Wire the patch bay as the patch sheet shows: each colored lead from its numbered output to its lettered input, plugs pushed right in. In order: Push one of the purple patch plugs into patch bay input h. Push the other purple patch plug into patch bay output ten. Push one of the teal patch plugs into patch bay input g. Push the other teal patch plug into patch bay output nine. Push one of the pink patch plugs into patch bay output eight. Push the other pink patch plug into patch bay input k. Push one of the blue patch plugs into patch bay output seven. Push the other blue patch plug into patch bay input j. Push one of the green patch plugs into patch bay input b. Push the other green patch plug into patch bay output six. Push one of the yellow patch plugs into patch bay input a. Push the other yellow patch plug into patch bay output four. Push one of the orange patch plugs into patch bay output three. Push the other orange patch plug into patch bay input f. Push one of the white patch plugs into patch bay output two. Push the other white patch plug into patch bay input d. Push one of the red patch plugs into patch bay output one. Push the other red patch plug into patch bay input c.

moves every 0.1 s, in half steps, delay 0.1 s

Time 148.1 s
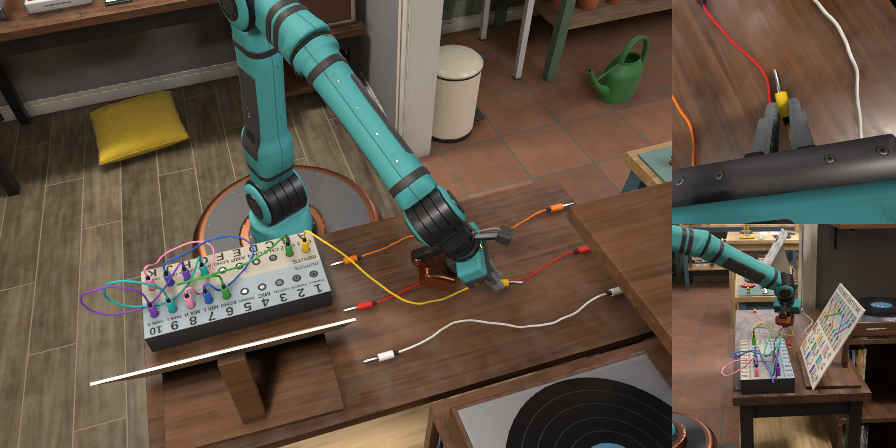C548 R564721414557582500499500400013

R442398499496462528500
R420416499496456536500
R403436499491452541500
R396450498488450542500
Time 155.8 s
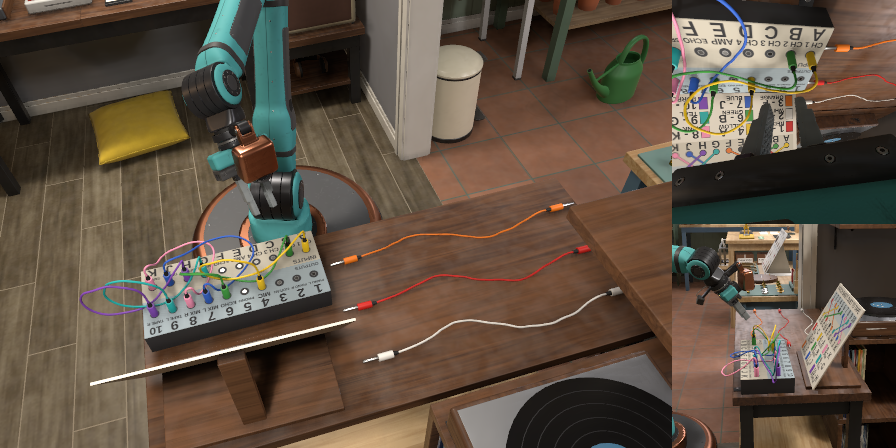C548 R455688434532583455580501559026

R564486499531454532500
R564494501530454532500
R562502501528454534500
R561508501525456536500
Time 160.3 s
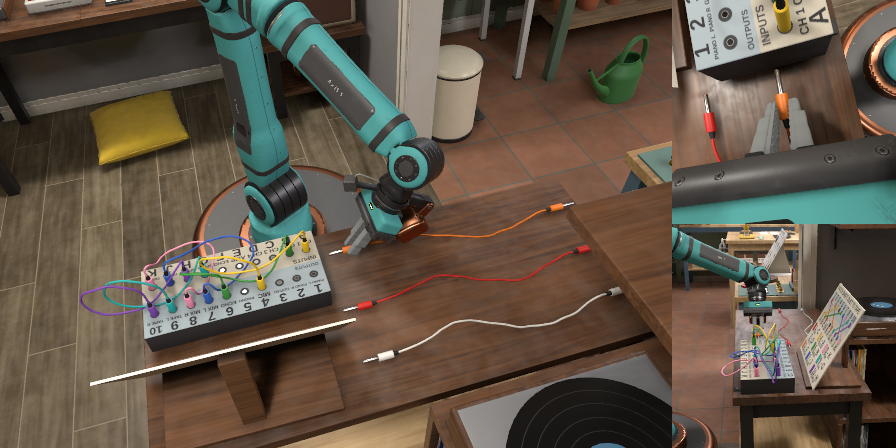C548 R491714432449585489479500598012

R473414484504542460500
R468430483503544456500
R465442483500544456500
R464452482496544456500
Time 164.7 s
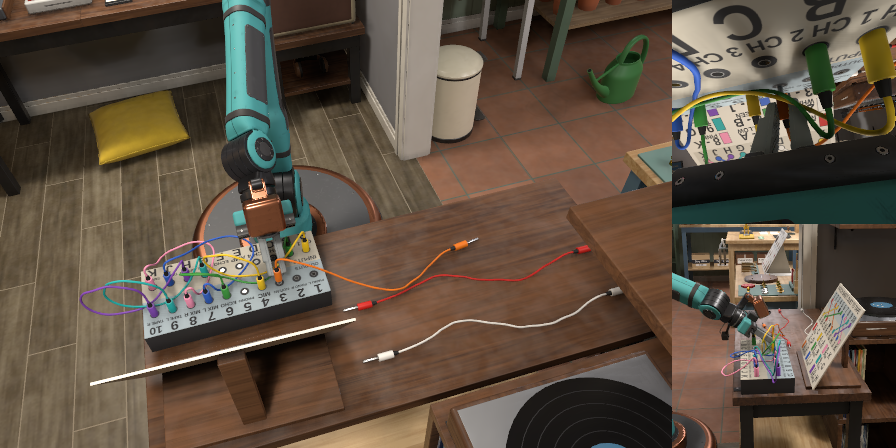C548 R458711411522557421596500527012

R498532499
hold
hold
hold
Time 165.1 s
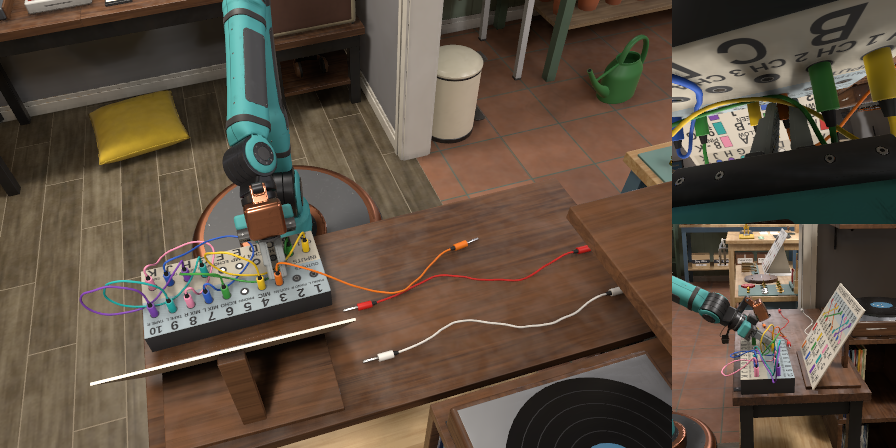C548 R458713411522556420596500527012

R500508500
R498500499
R498498499
hold
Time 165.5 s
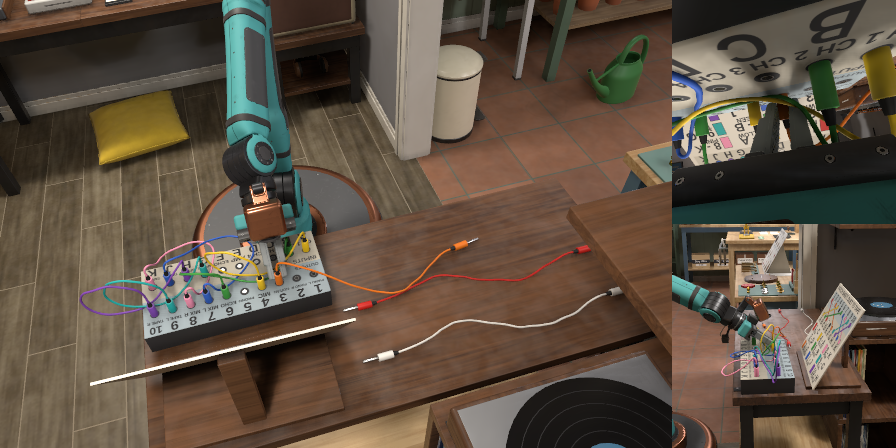C548 R458713411522558421596500527012

hold
hold
R500498500500500500513
hold
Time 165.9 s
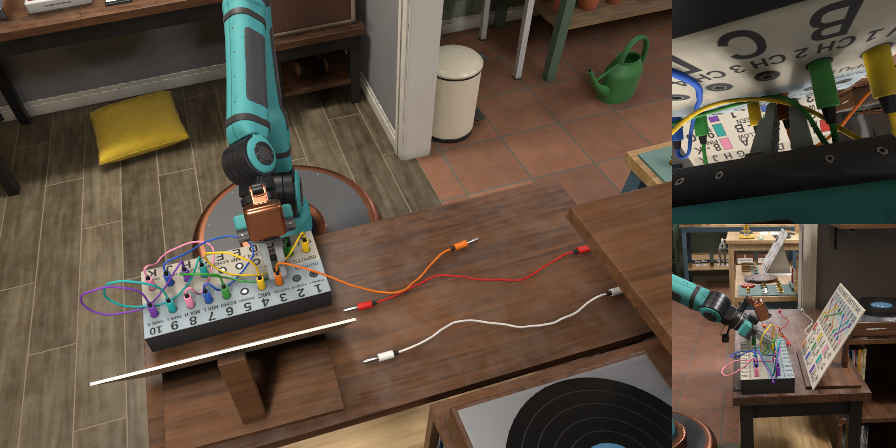C548 R458713411522558422596500527014

hold
R499498502
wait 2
R495480526502504501500
R488460551506506502500
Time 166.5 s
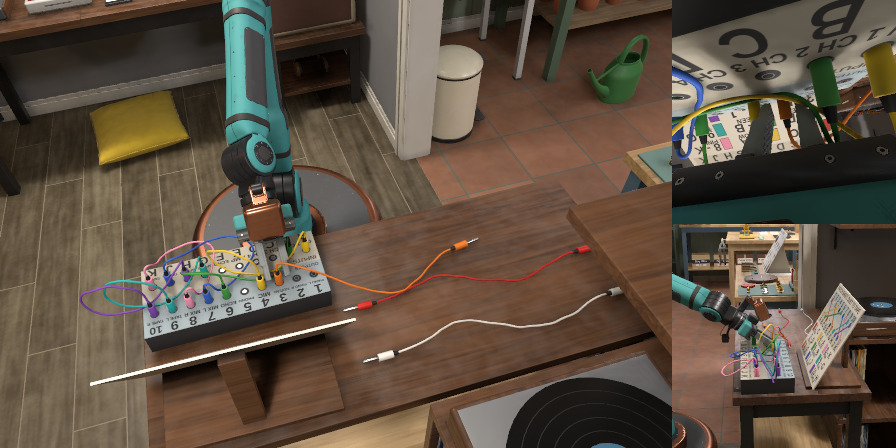C548 R458713411522558422596500527025

R486440575510510503500
R488434584515514504500
R505438569520518503500
R522448546522522503500
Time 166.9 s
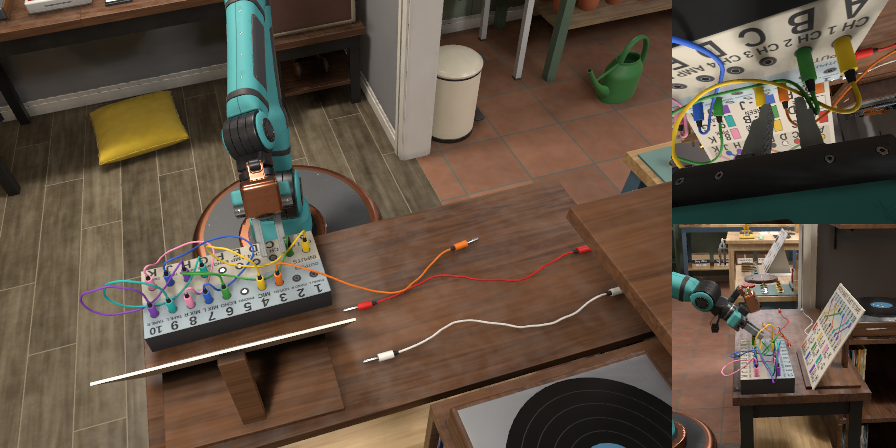C548 R456705422518562424598500522025

R536458525524524503500
R544462519524524504500
R555460515526526503500
R567458511530530500500
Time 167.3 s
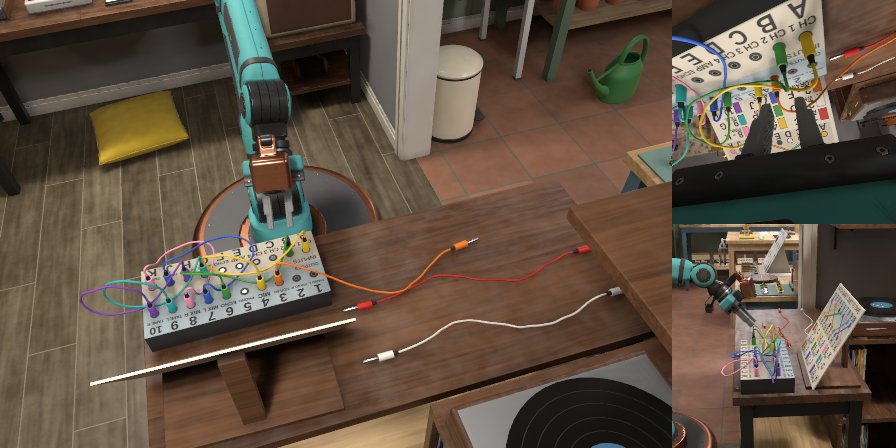C548 R462695430504574433600500506025

R580458507534532499500
R594458507540538496500
R603460510546542493500
R608470509547544488500
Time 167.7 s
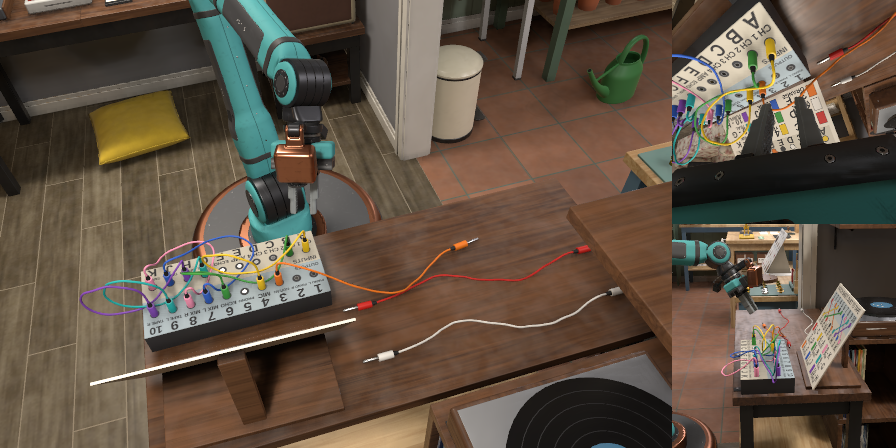C548 R474688431494584447599500488025

R608486509548544486500
R606500511547544483500
R603510511546544480500
R603516512544544475500
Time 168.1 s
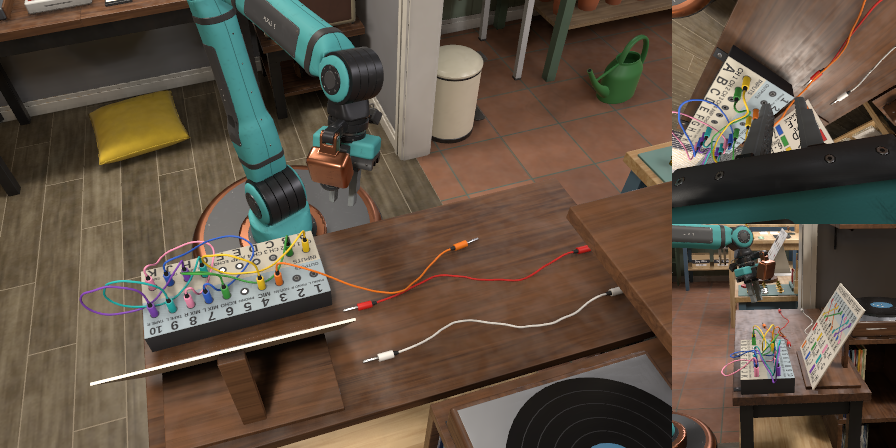C548 R495685433490597478591500458025

R601518513542544472500
R601518512540544469500
R600516510539546468500
R600516512536546465500
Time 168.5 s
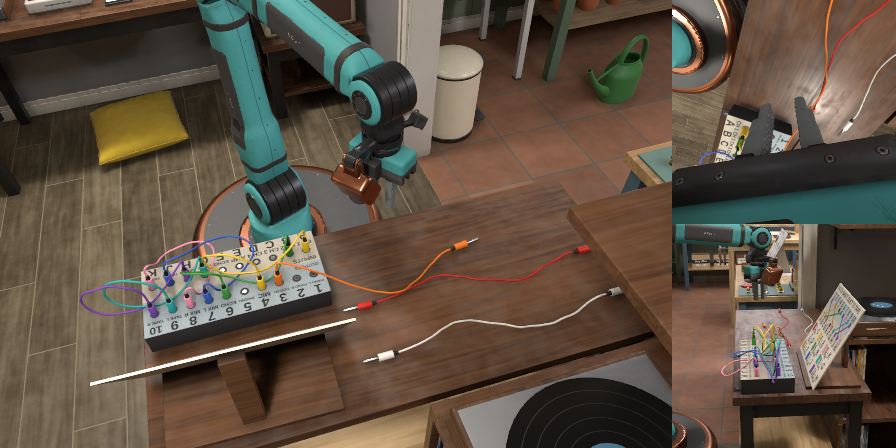C548 R510688435501600501578499437025

R599520511534546463500
R598532511529544459500
R592548509526544457500
R581568509521542459500
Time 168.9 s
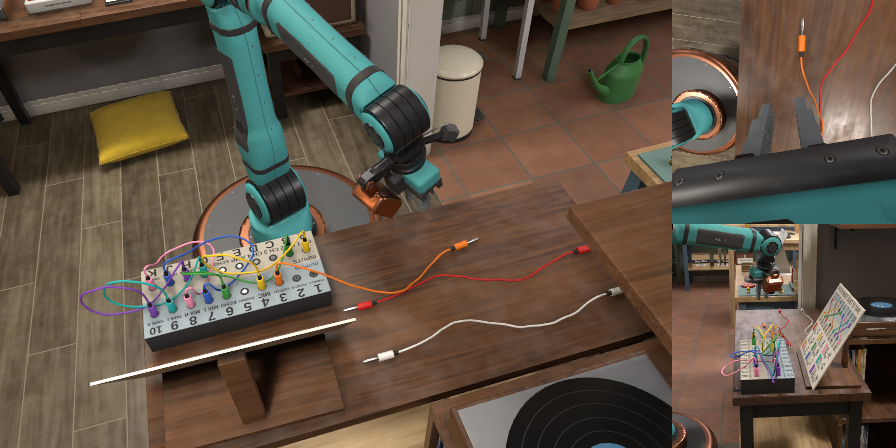C548 R528692437525595517557500418025

R566580507518538462500
R549578505512532468500
R536566503509524475500
R521540502504514484500
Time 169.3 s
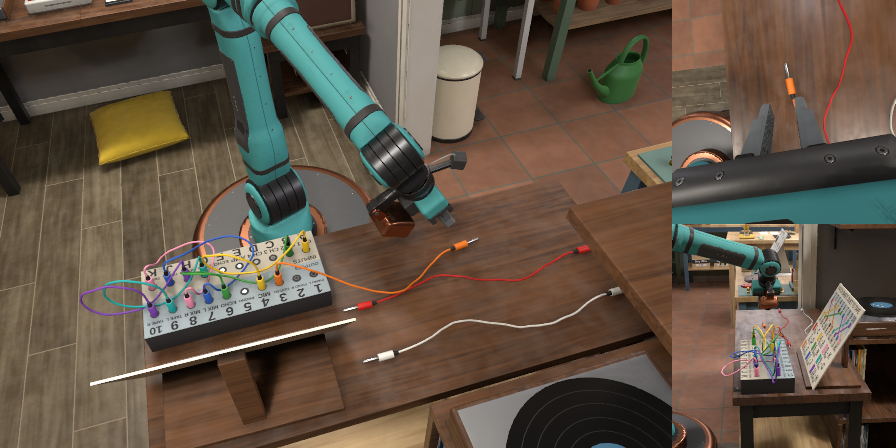C548 R540705438549585519536500407025

R508518501
hold
hold
hold
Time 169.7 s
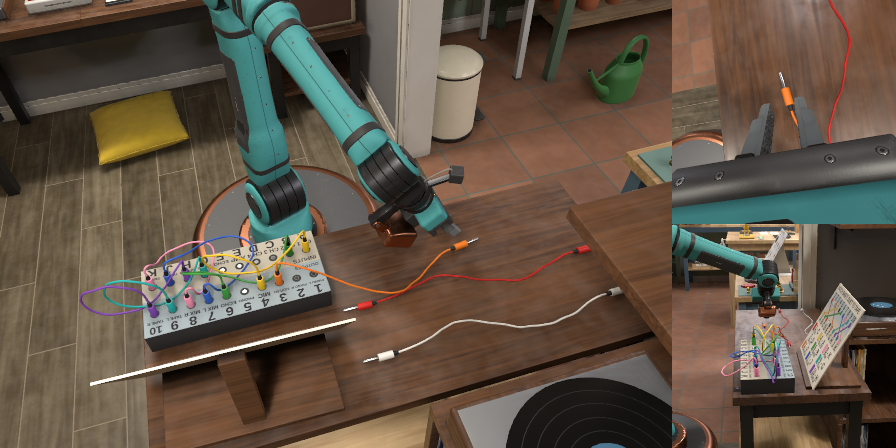C548 R543710438556581518530500405025

hold
hold
hold
R497496503
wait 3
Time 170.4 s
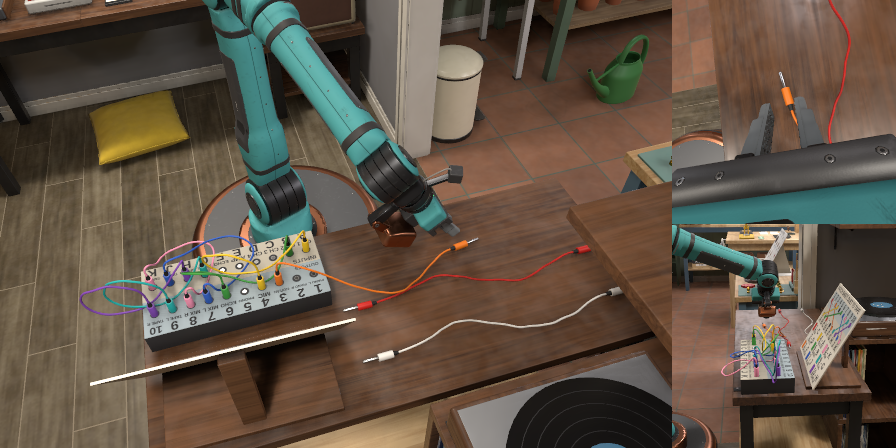C548 R543710438556581518530500405025

R501502503
R513526504500494500500
R525552508500488500500
R531570508500486500500
R526570509500488500500
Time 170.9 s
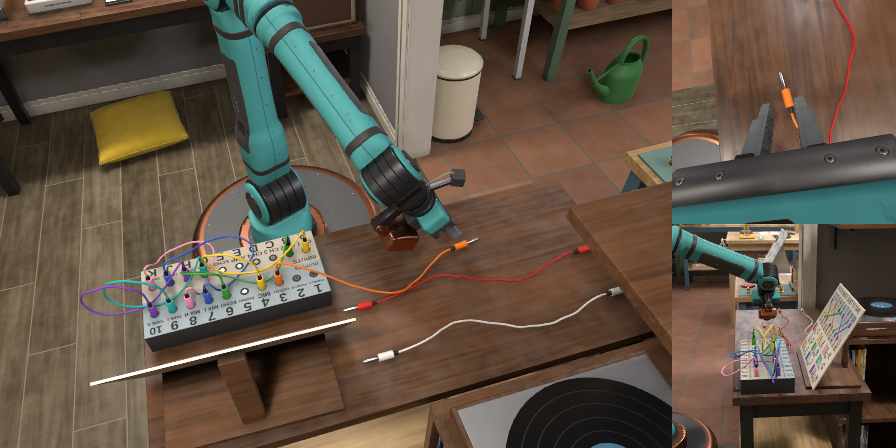C548 R546716439555581520534500406025

R516560508
R507546505501496498500
R501526503
hold
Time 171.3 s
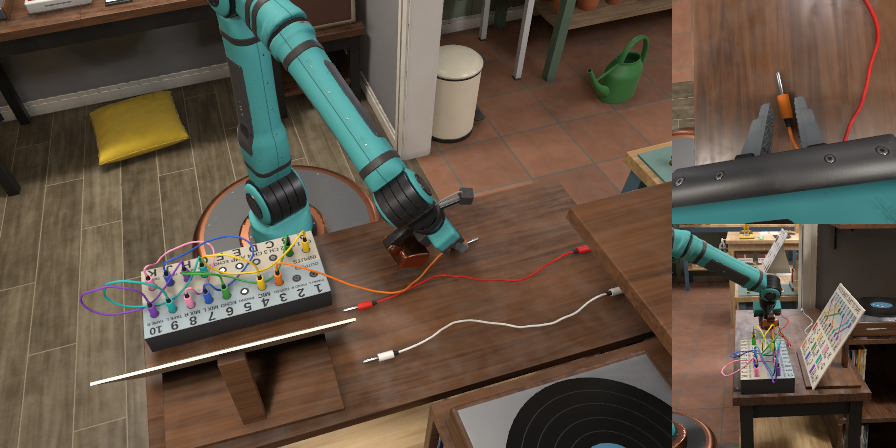C548 R549727440554581523539500408025

hold
hold
R497498501499500502474
hold
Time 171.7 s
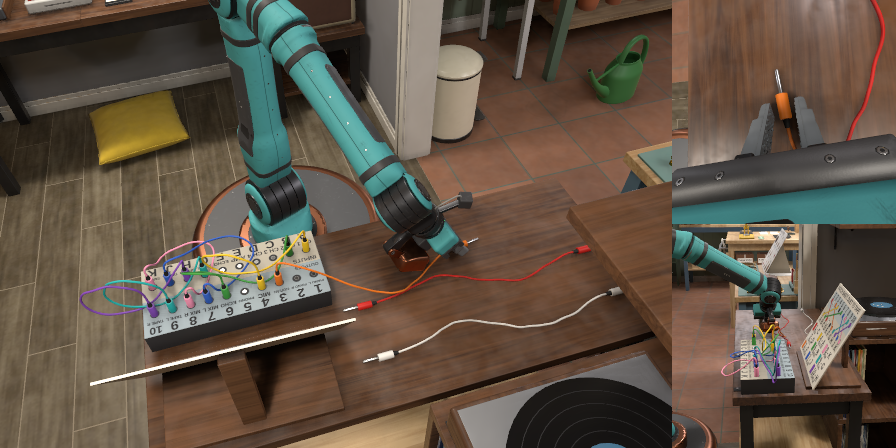C548 R549728440555581523539500408025

hold
hold
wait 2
R499468502499496502500
R495436502498492504500
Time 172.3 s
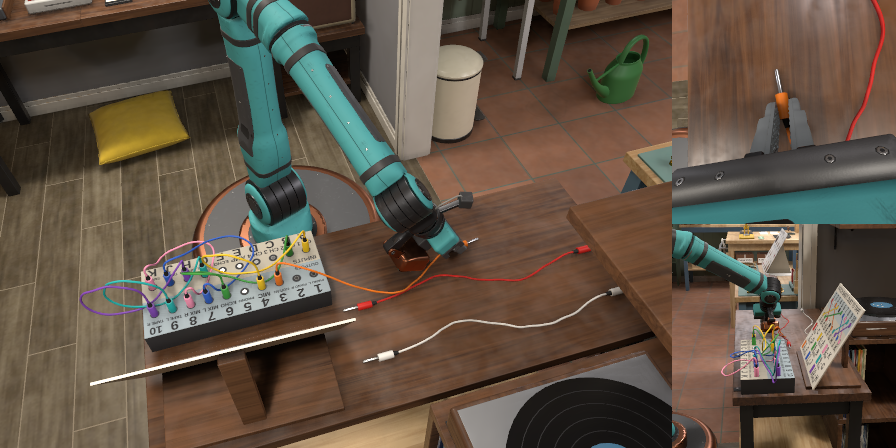C548 R549727440554581523539500408013

R483402499494484508500
R466392498491478516500
R435398491484468525500
R408412486478462534500
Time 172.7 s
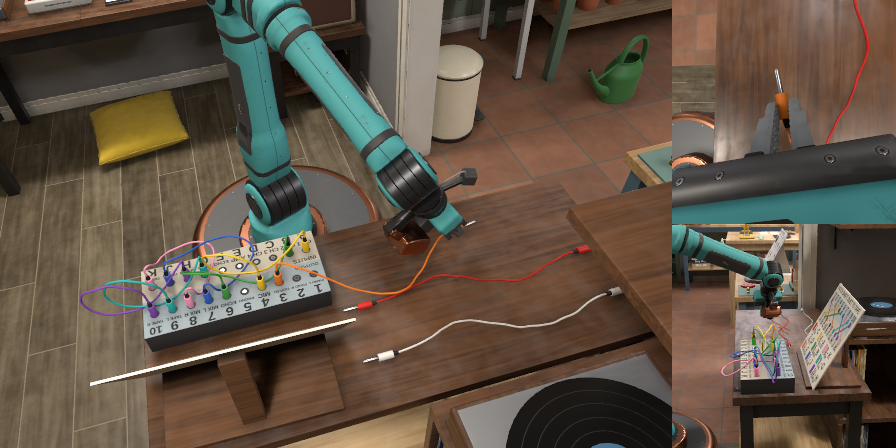C548 R543709439543587524550499414013

R387430483473458538500
R378442481470458540500
R375450482466458537500
R374456482464458535500
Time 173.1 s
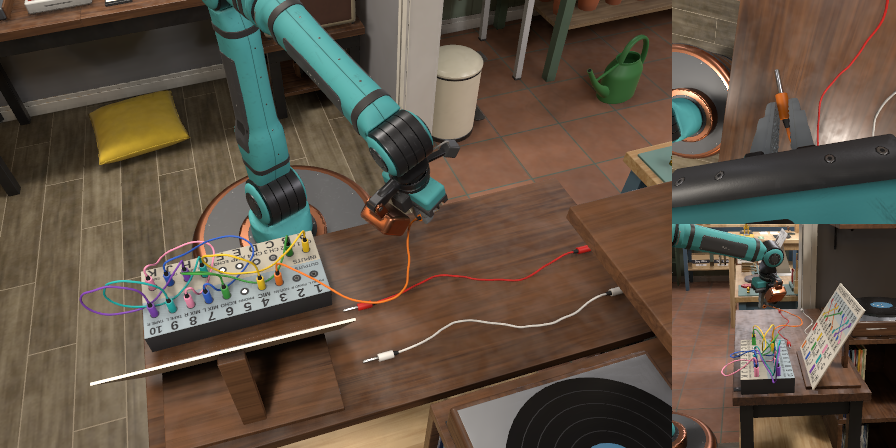C548 R526699436520596518569499427013

R371458481462458532500
R368464479460458530500
R363472479458458527500
R359480478456456524500
